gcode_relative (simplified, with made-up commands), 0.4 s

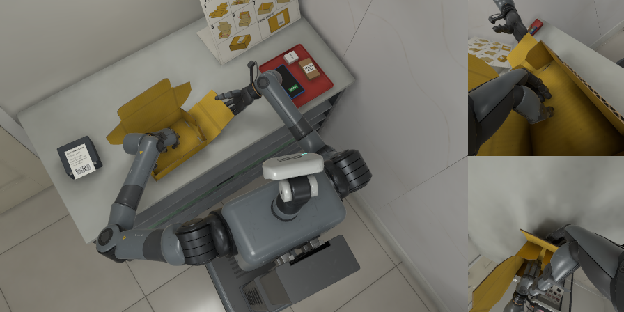R 562 -62 102, 9 100 3, 0 3 -100, 96, tips 17 -13 122, 29 106 123, 6 107 125, -18 107 121. L 516 165 19, 7 1 -100, -19 98 0, 18, tips 17 -30 123, 25 -63 124, 6 -66 124, -14 -67 121. Base. Camera -85 245 1572, 28 -18 -94, -44 -90 4

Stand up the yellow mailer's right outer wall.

T1 G91 G1 X-0.7 Y-5.4 Z-0.7 A0.0 B-0.1 C-0.5 S96.0
T2 G91 G1 X1.7 Y-5.2 Z-1.3 A-0.1 B0.3 C-0.5 S21.9
M100 (base) 0.0 0.0 0.1
